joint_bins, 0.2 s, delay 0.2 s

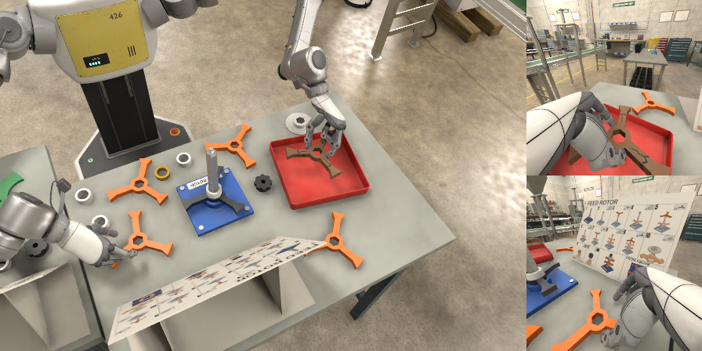R joints 51 53 -36 83 -89 59 -161, 682 -151 57, -18 52 -84, 95 32 0, 37, tips 13 14 134, 16 87 136, 7 47 80, -11 43 71. L joints 75 95 -90 120 42 -39 121, 661 405 93, 32 -44 -84, -80 -60 1, 25, tips 14 -22 134, 17 -77 135, 7 -48 68, -11 -47 60. Torso joints 553. Base. Camera 1185 -99 997, -47 30 -83, 46 89 6

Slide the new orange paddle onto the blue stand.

128 128 128 128 128 128 128 93 128 128 128 128 128 128 128 128 128 128 128 128 127 128 128 127 127 129 129 23 128 128 128 128 128 128 128 128 128 128 128 128 128 128 128 128
